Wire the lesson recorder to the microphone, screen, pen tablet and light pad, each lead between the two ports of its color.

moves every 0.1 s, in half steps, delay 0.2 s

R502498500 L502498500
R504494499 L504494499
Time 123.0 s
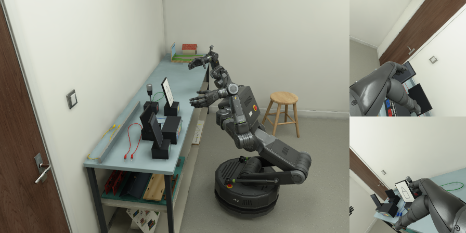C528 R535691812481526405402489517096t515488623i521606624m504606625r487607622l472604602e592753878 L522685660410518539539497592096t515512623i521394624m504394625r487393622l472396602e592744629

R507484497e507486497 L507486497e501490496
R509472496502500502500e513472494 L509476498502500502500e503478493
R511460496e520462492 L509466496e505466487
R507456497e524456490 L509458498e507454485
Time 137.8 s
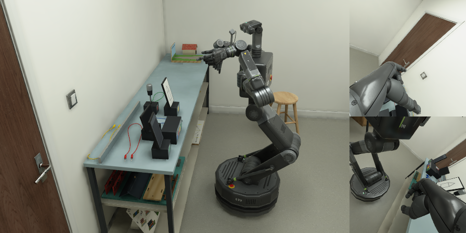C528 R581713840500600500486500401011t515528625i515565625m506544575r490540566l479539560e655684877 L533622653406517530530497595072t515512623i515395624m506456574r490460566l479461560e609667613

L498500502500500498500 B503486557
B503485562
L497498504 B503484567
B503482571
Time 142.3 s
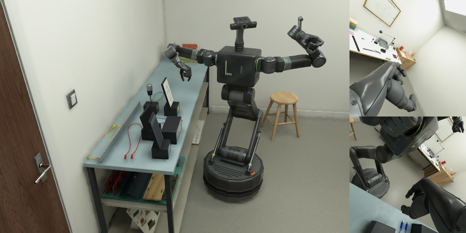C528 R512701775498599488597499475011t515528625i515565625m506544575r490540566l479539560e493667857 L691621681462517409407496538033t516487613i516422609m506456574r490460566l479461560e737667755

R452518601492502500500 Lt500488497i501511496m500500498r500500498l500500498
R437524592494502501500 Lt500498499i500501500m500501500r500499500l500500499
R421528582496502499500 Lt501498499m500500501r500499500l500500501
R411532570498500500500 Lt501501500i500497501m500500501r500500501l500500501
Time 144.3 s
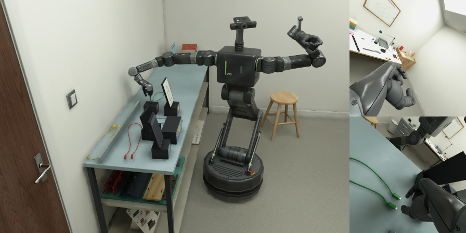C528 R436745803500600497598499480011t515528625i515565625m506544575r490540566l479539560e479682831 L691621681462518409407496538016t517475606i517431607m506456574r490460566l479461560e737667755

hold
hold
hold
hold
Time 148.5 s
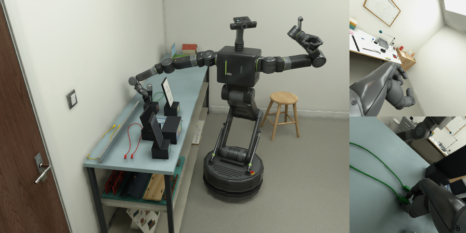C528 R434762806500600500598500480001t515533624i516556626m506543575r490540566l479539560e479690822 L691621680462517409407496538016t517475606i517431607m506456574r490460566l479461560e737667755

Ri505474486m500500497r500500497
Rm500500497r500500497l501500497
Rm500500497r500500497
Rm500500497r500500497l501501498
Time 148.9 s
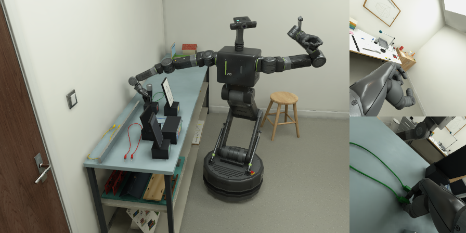C528 R434762806500600500598500480000t515535623i516555625m506544571r490540563l479539557e479690822 L691621680462517409407496538016t517475606i517431607m506456574r490460566l479461560e737667755

Rm500500497r500500497l500500498
hold
R500492498m500500497r500501498l500500498
R502484500
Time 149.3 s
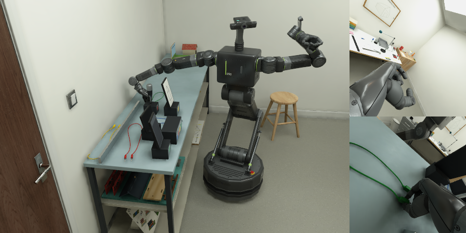C528 R434762806500600500598500480000t515535623i517555625m506544567r491540559l479540554e479690822 L691621680462517409407496538016t517475606i517431607m506456574r490460566l479461560e737667755

R502474500
R500464500m500501498r499501499l500501499
R500450498
R501444496
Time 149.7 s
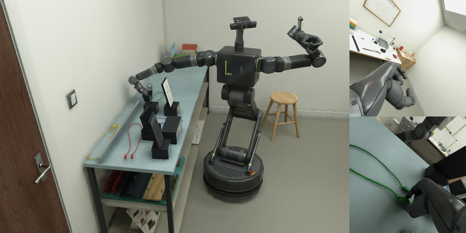C528 R434760806500600500598500480000t515535623i517555625m506544564r491541557l479540552e479689824 L691621680462517409407496538016t517475606i517431607m506456574r490460566l479461560e737667755

R500460498r500502499l500501499
hold
hold
hold
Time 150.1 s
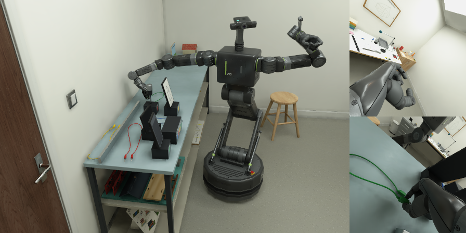C528 R434750806500600500598500480000t515535623i517555625m506545563r490542556l478541551e479684828 L691621680462517409407496537016t517475606i517431607m506456574r490460566l479461560e737667755

hold
B500500499
B498498490
B494496473
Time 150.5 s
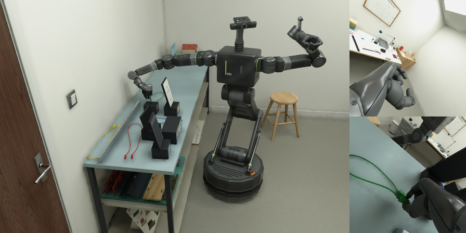C528 R434750806500600500598500480000t515535623i517555625m506545563r490543556l478542551e479684828 L691621680462517409407496538016t517475606i517431607m506456574r490460566l479461560e737667755

B490493455
B487491443
B486490438
B486491439
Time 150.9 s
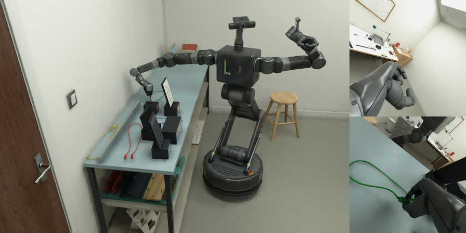C528 R437750826500600501596500471000t515535623i517555625m506545563r490543556l478542551e482684840 L680622676454518413411496546016t517475606i517431607m506456574r490460566l479461560e734667749

B488492446
B491494459
B495497478
hold
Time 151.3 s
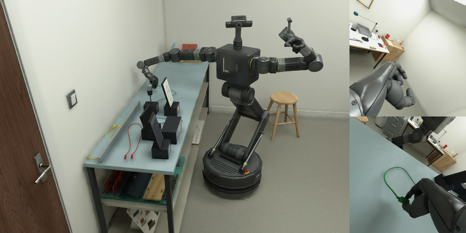C528 R446750863500600500589500454000t515535623i517555625m506545563r490543556l478542551e493684869 L660621674440517422421497561016t517475606i517431607m506456574r490460566l479461560e725667734

hold
Rt506528487
hold
hold
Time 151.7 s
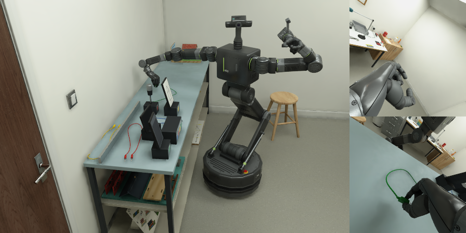C528 R447750866500600500588500453000t515535623i517555625m506545563r490543556l478542551e496684875 L657622672438518424422496563016t517475606i517431607m506456574r490460566l479461560e723667731

hold
hold
hold
hold
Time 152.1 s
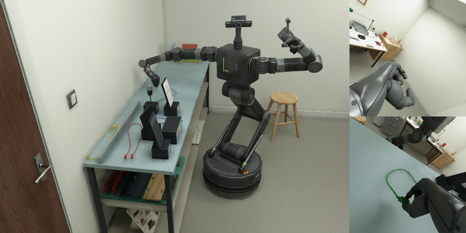C528 R448750867500600500588500453000t516535623i517555625m506545563r490543556l478542551e496684875 L657621673438517424422496562016t517475606i517431607m506456574r490460566l479461560e723667731

R502494492500502500500 L498496481492498498500t500502500i500498500
R503490486500504500500 L495494464482498499500
R504484478502506500500 L492492447472496499500
R506482471502506500500 L488490437466494497500
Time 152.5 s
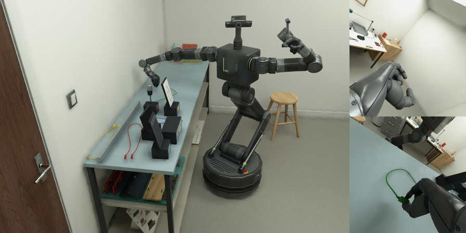C528 R448750866500600500588500452000t516535623i517555625m506545563r490543556l478542551e497684875 L657621671439515423422499562017t517476606i517430607m506456574r490460566l479461560e723667731

R508480469500506500500 L484492436462492495500
R508480471500506500500 L479494441462494495500
R509480473500508500500 L478496447460494494500
R509480473500508500500 L475498452461492492500
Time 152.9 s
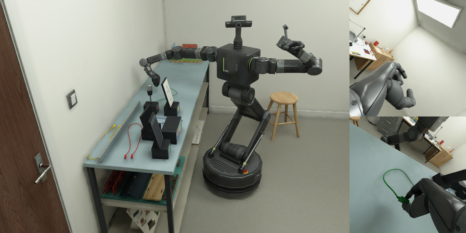C528 R449746860500600501585501448000t516535623i517555625m506545563r490543556l478542551e499682879 L654618657442495419419518556019t517477606i517429607m506456574r490460566l479461560e722671727

R512480472500508500500 L472500458461492492500
R510480471500508500500 L469502461463492493500
R512480472500508498500 L466504465463492491500
R511480474500506498500 L463506470463490489500
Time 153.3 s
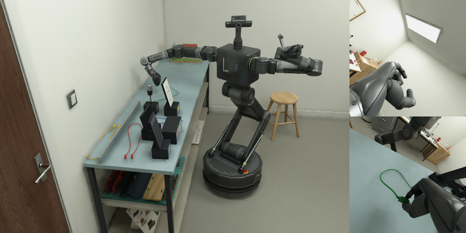C528 R451743856500600501583501444000t516535623i517555625m506545563r490543556l478542551e500680881 L649618650445479419419535547019t517477606i517429607m506456574r490460566l479461560e721672723

R513482474500506500500 L461508478461490488500
R513482474500508500500 L460510484461490488500
R515482474500508500500 L457514492464490487500
R515480474500508500500 L454516495464490487500
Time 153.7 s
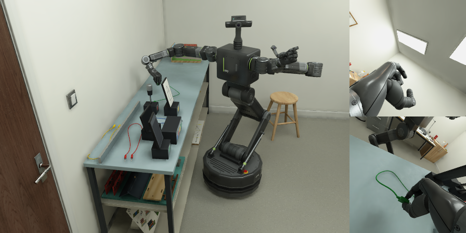C528 R454739851500600502580501440000t516535623i517555625m506545563r490543556l478542551e502678884 L642619645448462424420551530019t517477606i517429607m506456574r490460566l479461560e717671715

R516482472500508500500 L451518501464488487500
R515482474502508498500 L450520507464488487500
R515482474502508498500 L448522514466488487500
R515482476500508500500 L448522518466486485500
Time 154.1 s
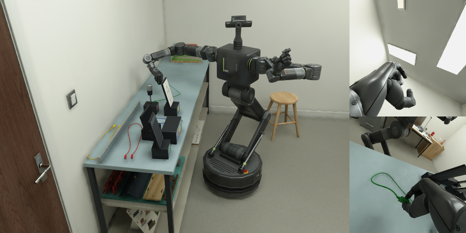C528 R457735846500600502576501435000t516535623i517555625m506545563r490543556l478542551e504676887 L633622645449449431424564509019t517477606i517429607m506456574r490460566l479461560e711671705

R517482477500508500500 L446524524466486485500
R519482477500508500500 L443526530466486485500
R517482475500508500500 L442530536466486487500
R517482477500508500500 L443530540468484488500
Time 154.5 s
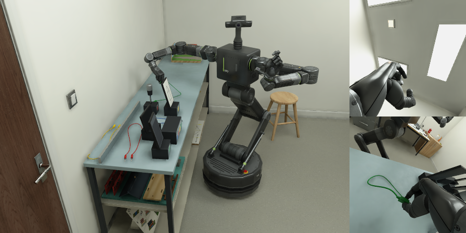C528 R461732840500600503572502430000t516535623i517555625m506545563r490543556l478542551e506675889 L620627651449438441432571483019t517477606i517429607m506456574r490460566l479461560e701674695

R519482477500508500500 L445532544468484488500
R519484477500508498500 L444532548468482486500
R519484477500508498500 L443534554468482486500
R519484477500510500500 L442534558468484488500
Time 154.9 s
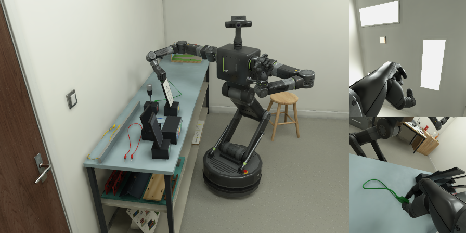C528 R465729837500600503568502427000t516535623i517555625m506545563r490543556l478542551e508674891 L610632659450430449441571462019t517477606i517429607m506456574r490460566l479461560e695676689

R521482478500510500500 L443536560470484488500
R521482478500508500500 L443536564470484488500
R519484477500508500500 L444536567469482490500
R519486477500508500500 L446536569469482490500e465514483
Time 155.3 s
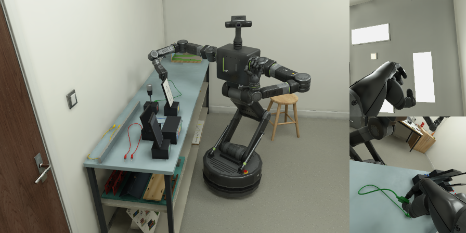C528 R469725832501600504563502422000t516535623i517555625m506545563r490543556l478542551e510672893 L597641673449424459455564438019t517477606i517429607m506456574r490460566l479461560e687681684

R521484478502508500500 L445538571471482490500e465510483
R521484478502508500500 L447536573471484490500
R521484478500510500500 L449538576469484490500
R519484477500510500500 L449538576469484492500
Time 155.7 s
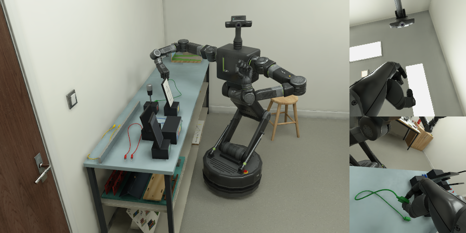C528 R473722828501600504559503419000t516535623i517555625m506545563r490543556l478542551e511671894 L587647686449420467466553422019t517477606i517429607m506456574r490460566l479461560e681684681

R519484477500508498500 L451538576471484492500
R519484475500508498500 L450538578471482492500
R519484475500510500500 L450538578471482492500
R519484475500510500500 L450538578471484494500e460512488
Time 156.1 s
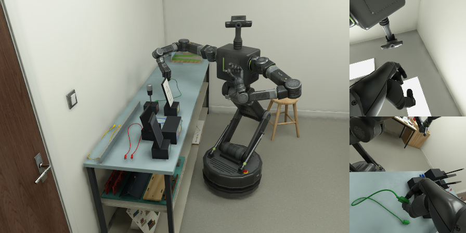C528 R477720823502600505554503416000t516535623i517555625m506545563r490543556l478542551e512671895 L576655703448418478479537410019t517477606i517429607m506456574r490460566l479461560e673687678

R519484475500508500500 L452536578471486494500
R519484475500508500500 L454536579471484494500
R519484475500508500500 L454538579469484494500
R519484475500508500500 L454538579469484494500
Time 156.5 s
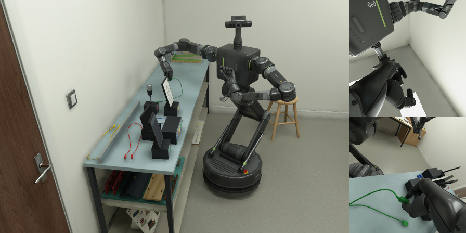C528 R481717819502600505548503412000t516535623i517555625m506545563r490543556l478542551e513670895 L566663720447416489492518402019t517477606i517429607m506456574r490460566l479461560e665691676

R519484475502508500500 L454536579469486494500
R519484475502508500500 L456536577469486494500
R519484473500508500500 L457536575469486494500
R519484473500508500500 L457534573467486494500
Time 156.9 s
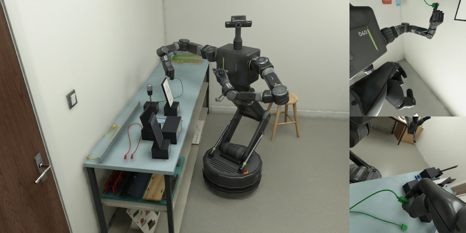C528 R484714814502600505543504410000t516535623i517555625m506545563r490543556l478542551e512670895 L556671737445417501503496400019t517477606i517429607m506456574r490460566l479461560e655696675

R519484475500508500500 L457534573467486494500
R519484475500506500500 L458532569467488494500
R519482473500506500500 L460532570465488493500
R519482473500506500500 L461532566465488493500
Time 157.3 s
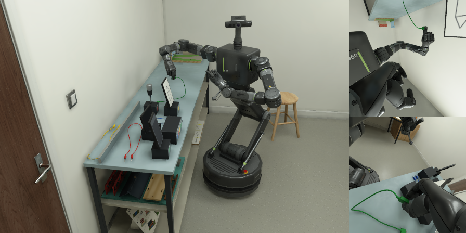C528 R488711808502600505537504407000t516535623i517555625m506545563r490543556l478542551e511671894 L545679755440421516514470405019t517477606i517429607m506456574r490460566l479461560e641702677

R521484474500506500500 L462530562465490493500
R521484476500506500500 L462530558465490491500
R521484476500506500500 L465528554463490491500
R521484476500506500500 L466526550463490491500
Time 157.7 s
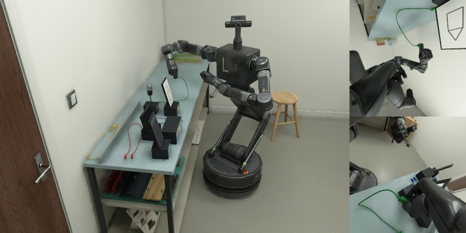C528 R492707803502600505533504406000t516535623i517555625m506545563r490543556l478542551e509672892 L537686768435430530519447417019t517477606i517429607m506456574r490460566l479461560e630710681

R521484476500506500500 L467522543463492491500
R521484476500506500500 L468522539461492490500
R521482474500506500500 L469520533461492490500e441500523
R521484474502506500500 L472518529461492488500e437486518
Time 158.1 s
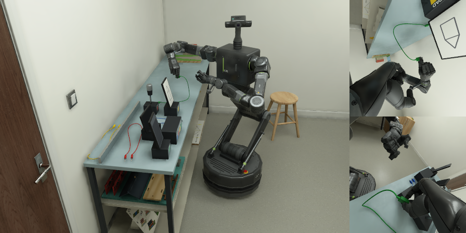C528 R496705799503600505530504405000t516535623i517555625m506545563r490543556l478542551e508672890 L530691778430442541520429433019t517477606i517429607m506456574r490460566l479461560e623717687

R521484476502506500500 L475516524464492487500e437470512
R523484476500506500500 L476514520464494487500e435456510
R523484478 L479512512464494485500
R525484478500504500500 L480510508465494483500
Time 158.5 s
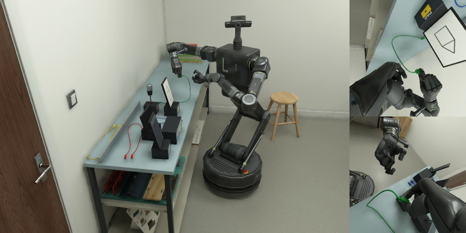C528 R500702795503600506526505403000t516535623i517555625m506545563r490543556l478542551e504674887 L524696784424460550516412455019t517477606i517429607m506456574r490460566l479461560e611715691

R525486478500504500500 L483506503465494483500
R525486478500504500500e485498483 L486504499465496483500
R522488482500504500500e489496484 L491502496472496486500
R515490487e492496490 L495500495482496490500
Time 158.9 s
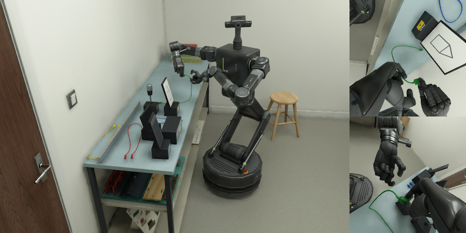C528 R505699790503600506522505403000t516535623i517555625m506545563r490543556l478542551e501675882 L519699786418486555506402482019t517477606i517429607m506456574r490460566l479461560e597699692

R509494494 L501498496491498494500
R505496497 L502496498496500497500
L502498498
hold
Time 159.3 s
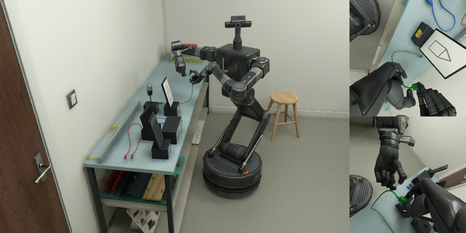C528 R507698788503600506521505402000t516535623i517555625m506545563r490543556l478542551e500674881 L518700785416495555501400491019t517477606i517429607m506456574r490460566l479461560e593694693

hold
hold
hold
R504498499 L504496503
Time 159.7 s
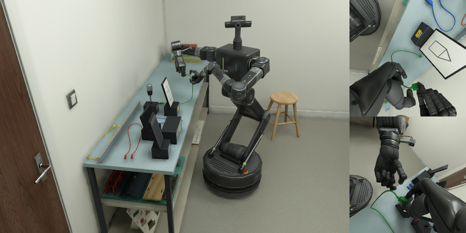C528 R507698788503600506521505402000t516535623i517555625m506545563r490543556l478542551e500674881 L518700785417495555501400491019t517477606i517429607m506456574r490460566l479461560e594694693

hold
R504498501 L504496503
Ri504474487
hold
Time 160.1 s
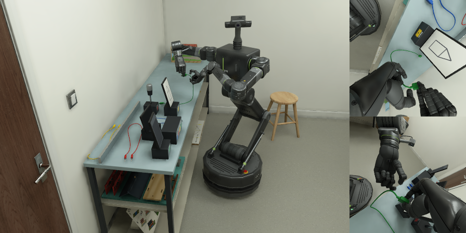C528 R507698788503600506521505402000t516535623i517555625m506545563r490543556l478542551e500674881 L518699785417495555501400491019t517477606i517429607m506456574r490460566l479461560e593694693

hold
L479496512502500500500
L459494525504500501500
L456494528504500501500e468494530
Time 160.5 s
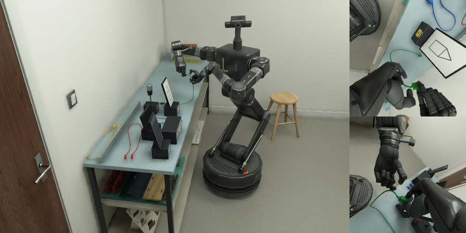C528 R507698788503600506521505402000t516536623i517556625m506545563r490543556l478542551e500674881 L518699786417494555501400491019t517477606i517429607m506456574r490460566l479461560e593694693

L467494522
L477494514
L484496511
R505498497 L489496506
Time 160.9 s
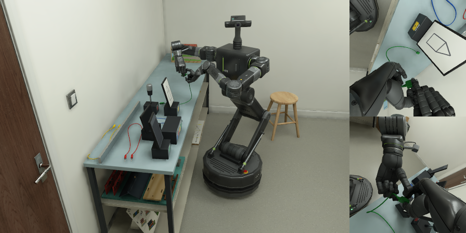C528 R507698789503600506521505402000t514536623i517556625m506545563r490543556l478542551e500674881 L510699791417493555501401489019t517477606i517429607m506457574r490460566l479461560e587693698

L493496505
Rt510526488i504473485
hold
hold
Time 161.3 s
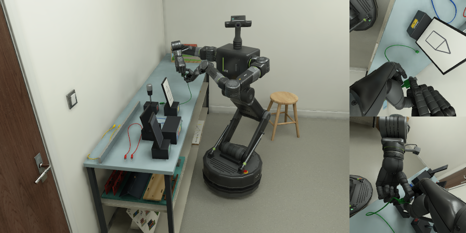C528 R507698788503600506521505402000t512537622i517555625m506545563r490543556l478542551e500674881 L507698793417493555501401489019t517477606i517429607m506456574r490460566l479461560e585693700

Rt512527488i504474486 Lt500499500
Lt500495500i500504500
hold
Li500504500
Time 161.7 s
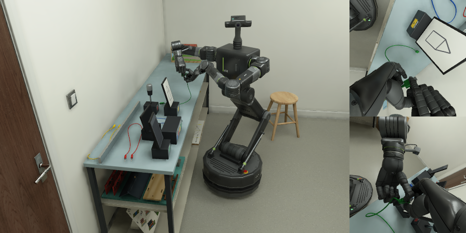C528 R507698788503600506521505402000t512536623i517555625m506545563r490543556l478542551e500674881 L507698793417493555501401489018t517477606i517430607m506456574r490460566l479461560e585693701

Lt500498500i500504500
Li500504500
Rt513527487 Lt500498500i500504500
Lt500503500i501504500
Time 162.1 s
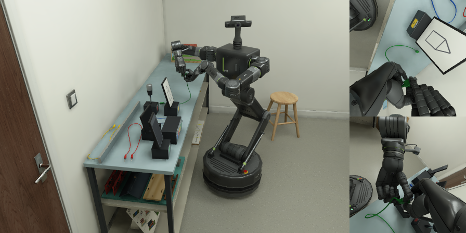C528 R507698788503600506521505402000t512536623i517555625m506545563r490543556l478542551e500674881 L507698793417493555501401489010t517472606i518435607m506457574r490460566l479461560e585693701

Li501504500
Li500505500
Lt501493498i501505497r500500499l500500499
Lt502482494i503513492m500500497r500500497l500500497
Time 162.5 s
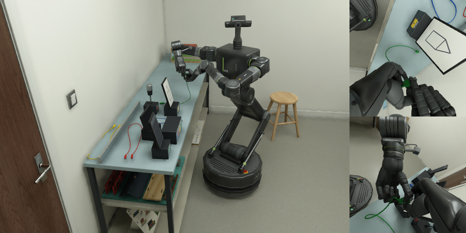C528 R507698788503600506521505402000t513536623i517555625m506545563r490543556l478542551e500674881 L507698793417493555501401489011t517474606i518439608m506457574r490460566l479461560e585693701

Lt503474488i505520486l501500497
Lt503475487i504522485m500500497r500500497
Rt513528487i504474487 Lt503475486i503523484m500500497r500500497l501499498
Lm500500497l501499498
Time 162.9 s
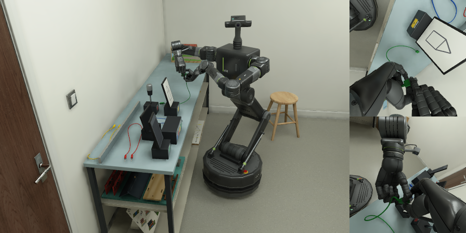C528 R507698788503600506521505402000t513536623i517555625m506545563r490543556l478542551e500674881 L508698793417493555501401489006t517470606i519440607m506456572r490459563l479461557e585693701

Lt503475485m500500497r500500497l500500498
Lm500500497l500500498
hold
Lt503475485i505524484m500500497r500499497l500499498
R502498498
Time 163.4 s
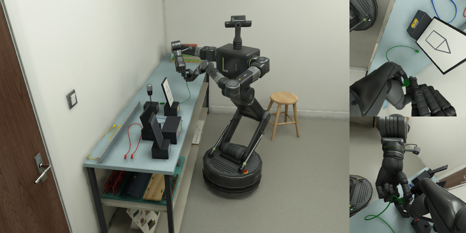C528 R507698788503600506521505402000t514536623i517555625m506545563r490543556l478542551e500674881 L508698793417493555501401489005t518468606i518440607m506456568r490459560l479460554e585693701

hold
Lt503475484m500500497r500499498l500499498
Rt513528487
hold
Rt508516494i502485493
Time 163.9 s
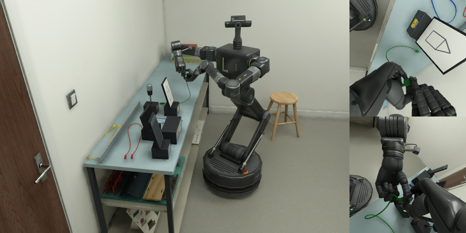C528 R507698788503600506521505402000t514536623i517555625m506545563r490543556l478542551e500674881 L507698792417493555501401489005t518468606i518440608m506455565r490457557l478459551e585693701

Rt500502500i500499500
Rt500499500i500501500
Rt500499500i499501500
Rt502498499i500502499
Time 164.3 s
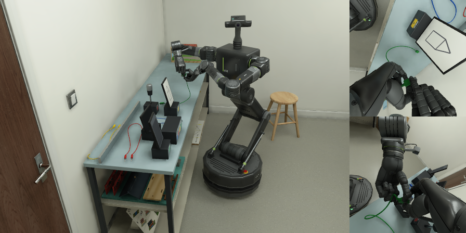C528 R507698788503600506521505402000t514535623i518556625m506545563r490543556l478542551e500674881 L507698792417493555501401489005t518468606i518440608m506455564r490457557l478458551e585693701

Ri500502500
Rt502495500i499507500m500500502r500499502l500499501
Rt501495501i498506500m500500504r500498506l501498505
Rt500497501m500499504r500499505l500499504
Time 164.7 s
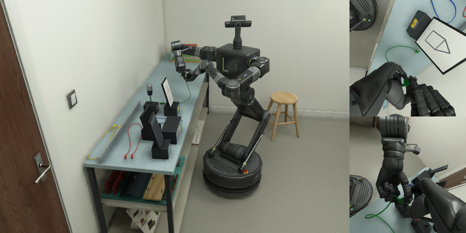C528 R507698788503600506521505402004t514532623i517559625m506545563r490543556l478542551e500674881 L507698792416493555501401489005t519468607i518440608m506456564r490457557l478458551e585693701

Rt500500501m500499507r500499503l500499503
Rm500500504r500500502l500500502
Rm500501504r500500502
Rm500500502r500500502l500500502
